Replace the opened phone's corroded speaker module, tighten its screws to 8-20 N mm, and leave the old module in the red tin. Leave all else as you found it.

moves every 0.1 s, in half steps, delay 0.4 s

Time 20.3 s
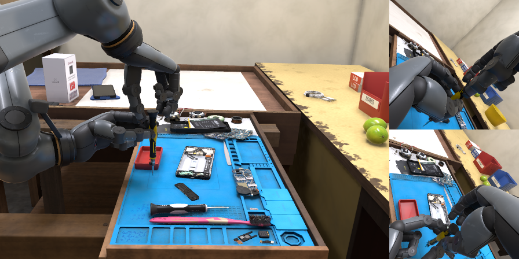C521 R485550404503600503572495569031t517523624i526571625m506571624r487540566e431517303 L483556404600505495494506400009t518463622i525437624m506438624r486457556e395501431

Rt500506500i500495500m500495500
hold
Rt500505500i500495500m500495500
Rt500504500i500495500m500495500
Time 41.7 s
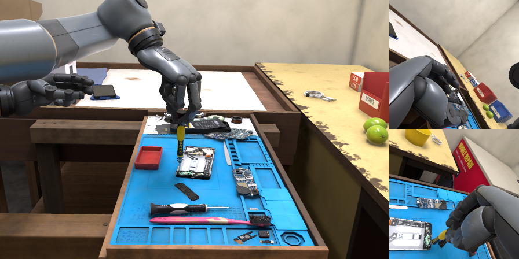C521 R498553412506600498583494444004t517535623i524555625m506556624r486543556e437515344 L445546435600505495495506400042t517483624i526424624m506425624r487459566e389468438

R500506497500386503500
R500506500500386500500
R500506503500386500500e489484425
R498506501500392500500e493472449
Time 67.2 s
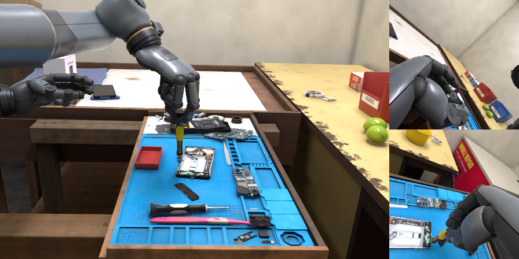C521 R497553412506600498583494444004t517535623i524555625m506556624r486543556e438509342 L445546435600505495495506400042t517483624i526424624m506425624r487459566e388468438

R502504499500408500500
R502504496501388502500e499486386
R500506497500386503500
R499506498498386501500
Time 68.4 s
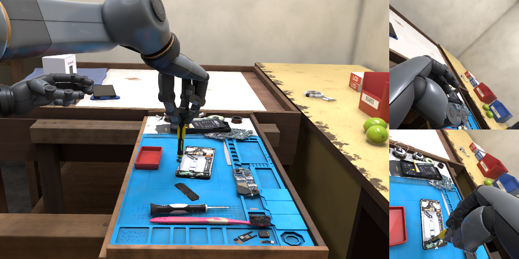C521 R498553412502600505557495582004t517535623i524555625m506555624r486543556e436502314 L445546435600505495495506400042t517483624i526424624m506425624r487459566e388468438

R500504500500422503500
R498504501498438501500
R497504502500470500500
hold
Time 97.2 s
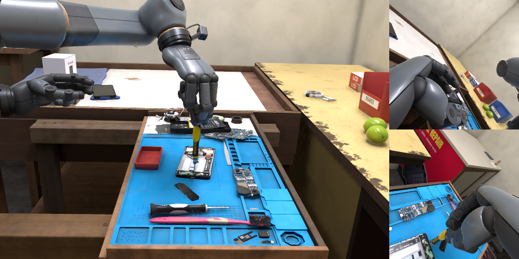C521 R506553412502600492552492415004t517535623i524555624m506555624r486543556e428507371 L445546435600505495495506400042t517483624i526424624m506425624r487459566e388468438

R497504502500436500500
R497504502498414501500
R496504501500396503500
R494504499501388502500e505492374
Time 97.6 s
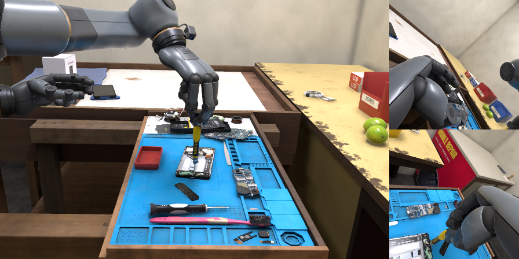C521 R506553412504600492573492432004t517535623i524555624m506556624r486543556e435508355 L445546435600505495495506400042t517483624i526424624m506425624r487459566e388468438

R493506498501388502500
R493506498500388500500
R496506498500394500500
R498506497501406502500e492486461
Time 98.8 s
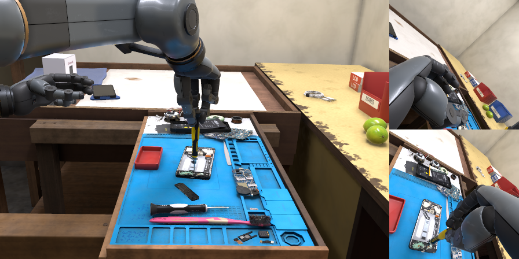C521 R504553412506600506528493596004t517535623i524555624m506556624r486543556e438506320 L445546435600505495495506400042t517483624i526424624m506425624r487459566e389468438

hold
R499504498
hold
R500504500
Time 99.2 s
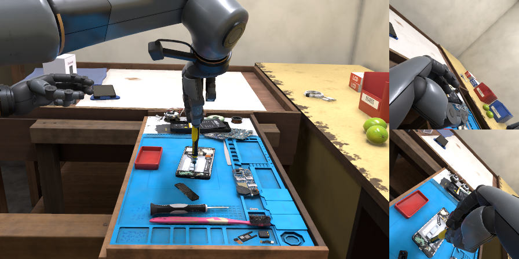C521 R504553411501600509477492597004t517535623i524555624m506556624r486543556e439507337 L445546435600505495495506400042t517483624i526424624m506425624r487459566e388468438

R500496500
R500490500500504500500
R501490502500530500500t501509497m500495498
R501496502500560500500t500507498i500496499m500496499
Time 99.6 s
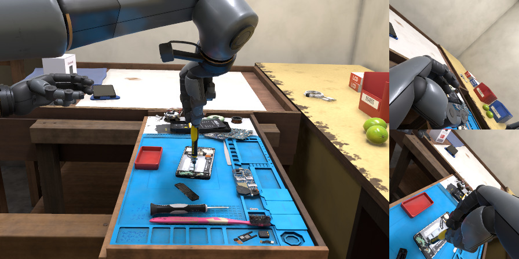C521 R504553411501600509474492596004t517535623i524555624m506556624r486543556e439507338 L445546435600505495495506400042t517483624i526424624m506425624r487459566e388468438

R498498501500574500500m500496498
R498498501500578500500t501509497i500495498
R500500503500580500500t501510497i500494498m500494497
R499502506502584499500t501511497e492512468
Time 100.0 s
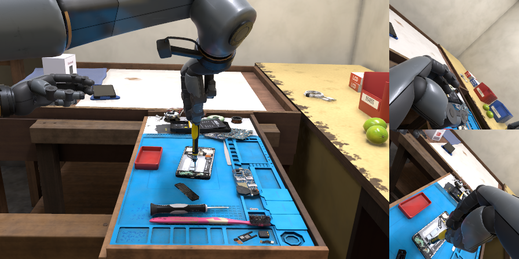C521 R504552411502600508489493599004t517535623i524555624m506556624r486543556e439508328 L445546435600505495495506400042t517483624i526424624m506425624r487459566e388468438

R499500506503588500500e494532489
R501500504503592500500
R504498502502600499500
R504500502499608498500
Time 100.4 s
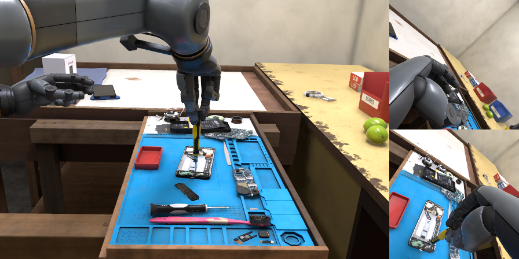C521 R505552411506600504545493589004t516535623i524555625m506556624r486543556e437507316 L445546435600505495495506400042t517483624i526424624m506425624r487459566e388468438

R504498502499612498500e509508585
R504500502500612500500
R504498499500612500500
R502498499498608501500
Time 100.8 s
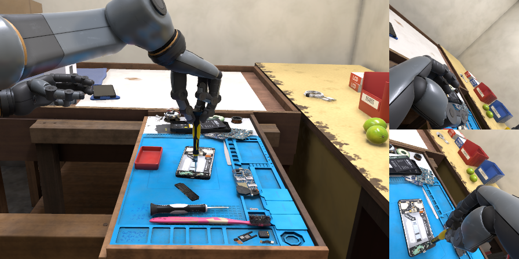C521 R505552412508600501592492539004t516535623i524555625m506556624r486543556e437512323 L445546435600505495495506400042t517483624i526424624m506425624r487459566e388468438

R499500498497590500500e481482617
R497502500496570501500e474468597
R499500498498560501500e472464596
R499498498498552501500e458468595
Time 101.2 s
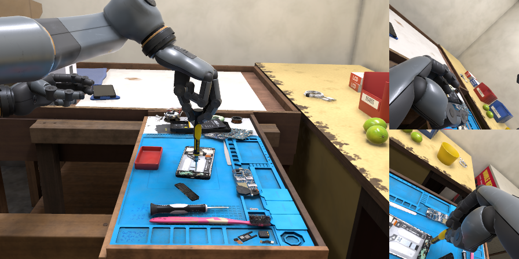C521 R506552412506600496591493459004t516535623i524555625m506556624r486543556e437513347 L445546435600505495495506400042t517483624i526424624m506425624r487459566e388468438

R499496498500530500500
hold
Rt501509497i500495498m500495498
Rt501507498i500496499m500496499
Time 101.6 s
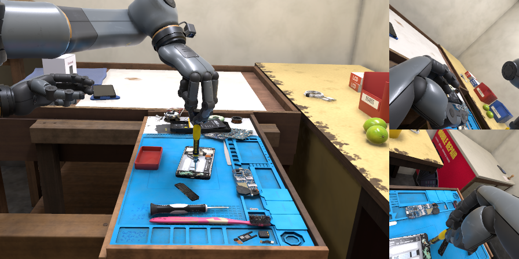C521 R506552411502600492559492420004t516535623i524555625m506556624r486543556e430506367 L445546435600505495495506400042t517483624i526424624m506425624r487459566e388468438

Rm500496498
R498506501
R498510501i500496498
R500510500
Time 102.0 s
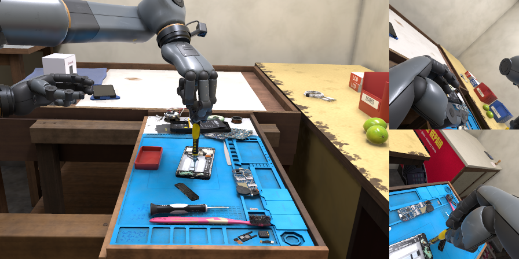C521 R506552411502600492552492415004t516535623i524555625m506556624r486543556e429506369 L445546435600505495495506400042t517483624i526424624m506425624r487459566e388468438

R500508500
hold
Rt501508497i500495498
Rt501510497m500495498
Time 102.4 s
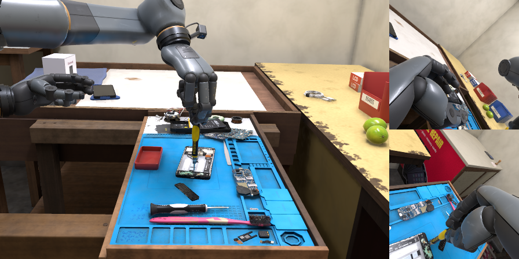C521 R506553411502600492552492415004t517535623i524555625m506556624r486543556e429507370 L445546435600505495495506400042t517483624i526424624m506425624r487459566e388468438

Rt501511497i500494498m500494498
R500502500
R500496500
R500492500
Rt501509497i500495498m500495498
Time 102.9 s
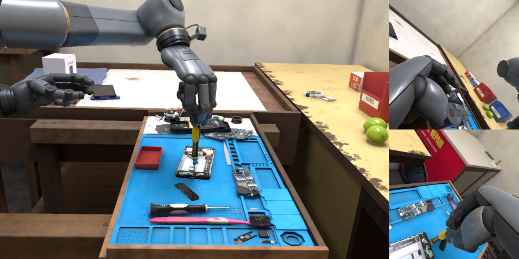C521 R506553411502600492552492415004t517535623i524555624m506556624r486543556e429507370 L445546435600505495495506400042t517483624i526424624m506425624r487459566e388468438

R500496500t501507498i500496499m500496498
hold
hold
hold
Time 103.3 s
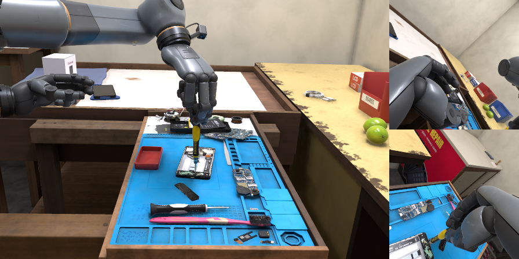C521 R506553411502600492552492415004t517535623i524555624m506556624r486543556e429506370 L445546435600505495495506400042t517483624i526424624m506425624r487459566e388468438

R500500500
R498500501
hold
hold
R500500500
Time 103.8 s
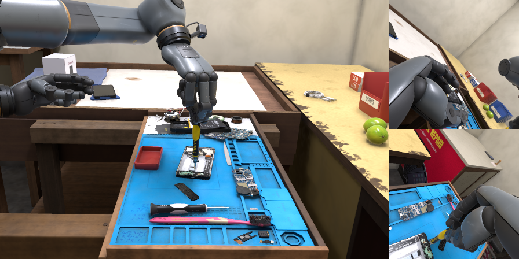C521 R506552411502600492552492415004t517535623i524555625m506556624r486543556e429506370 L445546435600505495495506400042t517483624i526424624m506425624r487459566e388468438

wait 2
R500502500
hold
R500506500
R500506500
hold
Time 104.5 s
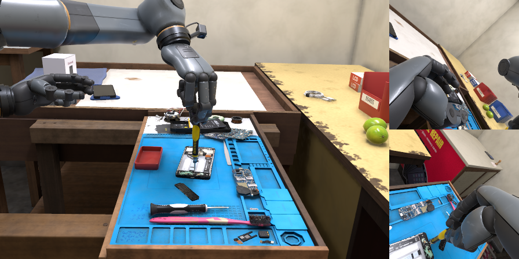C521 R506553412502600492552492415004t517535623i524555625m506556624r486543556e429506370 L445546435600505495495506400042t517483624i526424624m506425624r487459566e388468438

R500506500t500508497i500495498
Rt500510497m500495498
Rt500511496i500494497m500494497
Ri500494498
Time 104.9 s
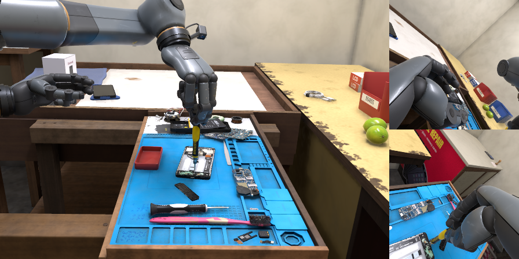C521 R506553412502600492552492415004t517535623i524555625m506556624r486543556e429507370 L445546435600505495495506400042t517483624i526424624m506425624r487459566e388468438

R498506501498486501500
R498504501498464501500t501511497
R499504498500450500500
R499504498501448502500
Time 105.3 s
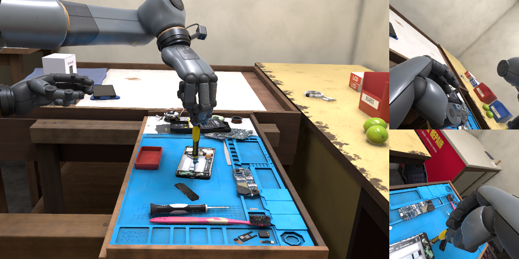C521 R506553411502600492552492415004t516535623i524555624m506555624r486543556e428507370 L445546435600505495495506400042t517483624i526424624m506425624r487459566e388468438

R497504500501434502500 L500500500
R497506502500412500500
R496504501500396500500
R494504499501390502500
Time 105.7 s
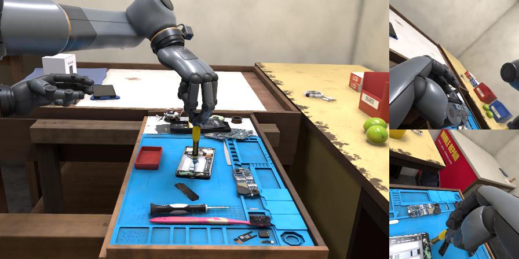C521 R506553412504600492576492435004t516535623i524555625m506556624r486543556e436507354 L445546435600505495495506400042t517483624i526424624m506425624r487459566e388468438

R495506497501388502500
R496506498500388500500
R496506498500394500500
R496506495501404502500
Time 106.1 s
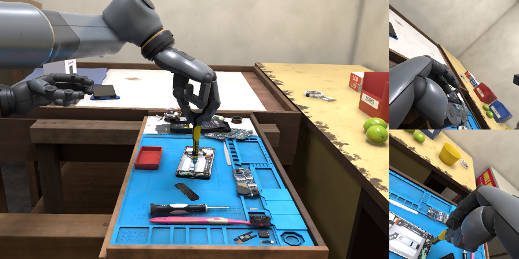C521 R505553412508600497600492501004t516535623i524555625m506556624r486543556e439508330 L445546435600505495495506400042t517483624i526424624m506425624r487459566e388468438

R499506493501412502500
R501506494500416500500
R502506496500420500500
R502506496501422502500
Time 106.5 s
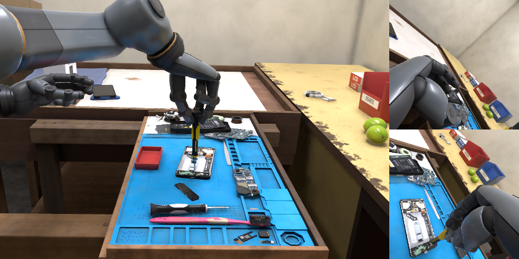C521 R504553412508600503571493570004t516535623i524555625m506556624r486543556e437506316 L445546435600505495495506400042t517483624i526424624m506425624r487459566e388468438

R500504497501424502500
R500504497500426500500e509518585
R500504497500432500500
R497504500500456503500
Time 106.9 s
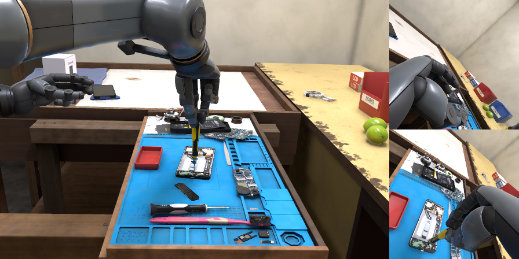C521 R505553411505600507520492598004t516535623i524555625m506556624r486543556e438507320 L445546435600505495495506400042t517483624i526424624m506425624r487459566e388468438

R496504501498482501500
hold
hold
hold
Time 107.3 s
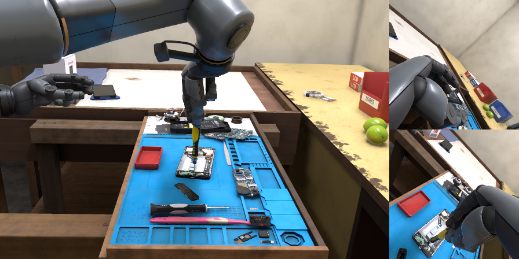C521 R504553411501600509475492597004t516535623i524555625m506556624r486543556e439508337 L445546435600505495495506400042t517483624i526424624m506425624r487459566e388468438

R503496500
R503490500500506500500
R501490502500532500500t502509497i500496498m500496498
R500496500500558500500t502507498i500497499
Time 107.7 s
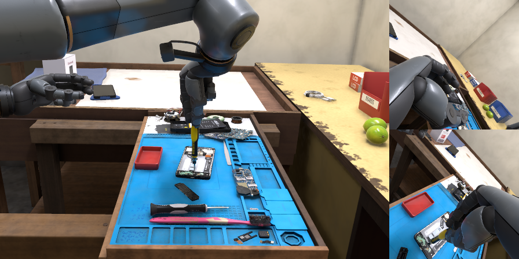C521 R504553410501600508474492596004t516535623i524555625m506556624r486543556e439508338 L445546435600505495495506400042t517483624i526424624m506425624r487459566e388468438

R497500500500570500500t502508498i500496499e494500408
R497500502502576499500t501509497i500495498
R498500504502580499500t501510497i500494498m500495498
R498500507501582502500t501511496e490508465
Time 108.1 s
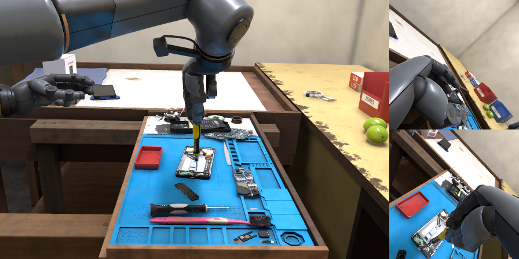C521 R505552411503600507495493600004t517535623i524555624m506556624r486543556e438509328 L445546435600505495495506400042t517483624i526424624m506425624r487459566e388468438

R499500506503586500500e495530491
R502500506502592499500
R504500505502600499500
R504498505500608500500
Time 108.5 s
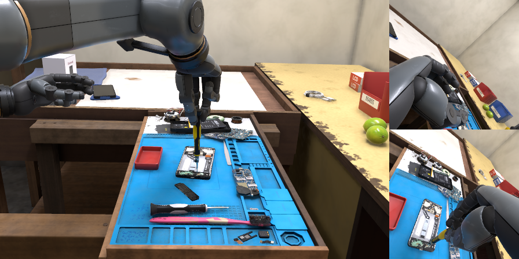C521 R505552411506600504551493586004t517535623i524555625m506556624r486543556e437508316 L445546435600505495495506400042t517483624i526424624m506425624r487459566e388468438

R504498502500612500500
R504498502499610498500
R503500500499612498500e498500624
R503498500498610501500
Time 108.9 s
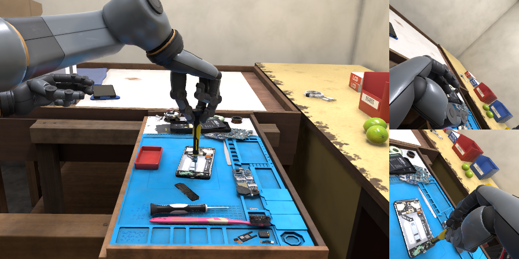C521 R505552412508600500595493530004t517535623i524555625m506556624r486543556e437513323 L445546435600505495495506400042t517483624i526424624m506425624r487459566e388468438

R500498500498590501500e479486619
R497500500498568501500e480472597
R498502497498558501500e475464588
R499498498498554501500
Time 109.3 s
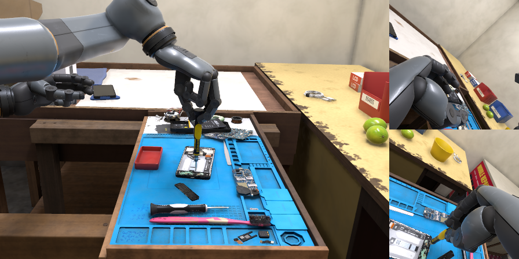C521 R506552412506600495588492452004t517535623i524555625m506556624r486543556e437513347 L445546435600505495495506400042t517483624i526424624m506425624r487459566e388468438

R499496498498536501500e463478573
R497498502
Rt500507498i500495498m500496498
Rt500506498
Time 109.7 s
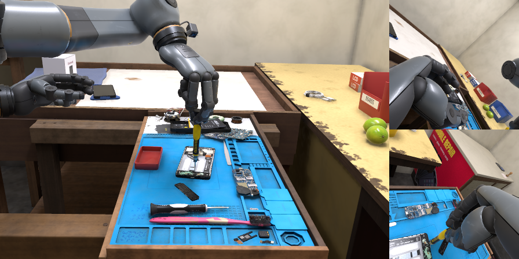C521 R506552411502600492557493418004t517535623i524555625m506556624r486543556e430508367 L445546435600505495495506400042t517483624i526424624m506425624r487459566e388468438

hold
Ri500496499
R500500500
R500502497
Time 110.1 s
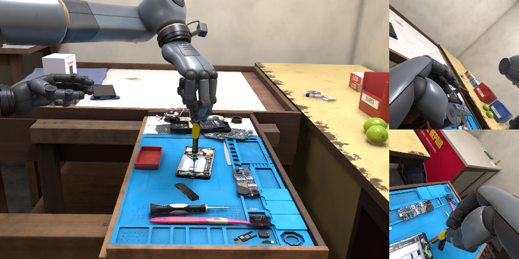C521 R506552411501600492552492415004t517535623i524555625m506556624r486543556e428506371 L445546435600505495495506400042t517483624i526424624m506425624r487459566e388468438

R502504499
hold
hold
hold
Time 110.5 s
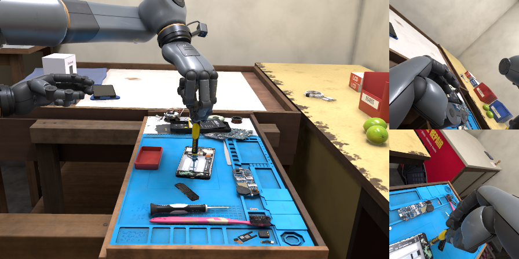C521 R506552411501600492552492415004t517534623i524555625m506556624r486543556e428506371 L445546435600505495495506400042t517483624i526424624m506425624r487459566e388468438

hold
R502500499
hold
R502500499
hold
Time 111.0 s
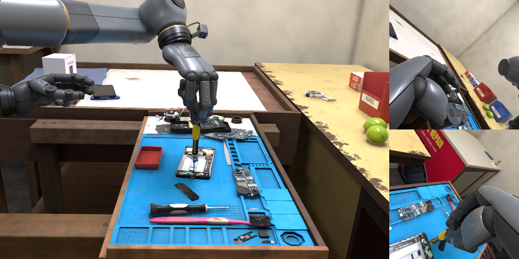C521 R506552411501600492552492415004t517534623i524555625m506556624r486543556e428506372 L445546435600505495495506400042t517483624i526424624m506425624r487459566e388468438

hold
R500500500
hold
hold
hold
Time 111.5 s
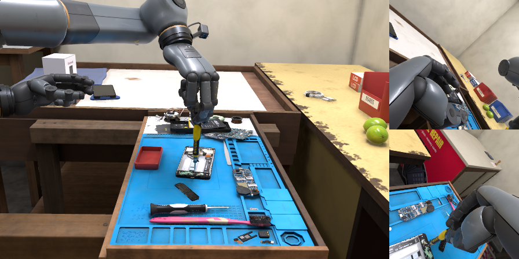C521 R506552411501600492552492415004t517534623i524555625m506556624r486543556e428506372 L445546435600505495495506400042t517483624i526424624m506425624r487459566e388468438

R501500502
hold
hold
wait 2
R498500501
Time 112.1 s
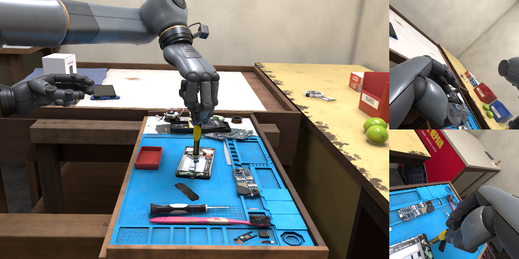C521 R507553411501600492552492415004t517534623i524555625m506556624r486543556e427506373 L445546435600505495495506400042t517483624i526424624m506425624r487459566e388468438

R498502501
R500504500
R500506500
hold
R500504500
